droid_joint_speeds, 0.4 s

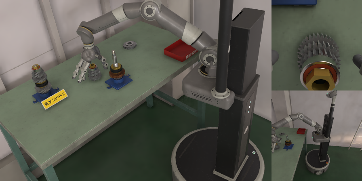R joints -13 49 15 65 -33 79 -72, 706 256 43, 1 2 -100, 22 97 2, 137, tips 0 -82 176, 30 124 157, 0 78 179, -30 125 157. Torso joints 671. Base. Camera -527 1307 1094, 52 -59 -61, -80 -59 -11

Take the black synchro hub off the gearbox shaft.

[0.01, -0.38, -0.01, 0.21, 0.00, 0.21, 0.02, 0.28, 0.000, 0.019, 0.001, 0.000, 0.000, 0.000, 0.000, -0.043, -0.001, 0.000, 0.000, 0.000, 0.000, 0.000, 0.000, 0.000]
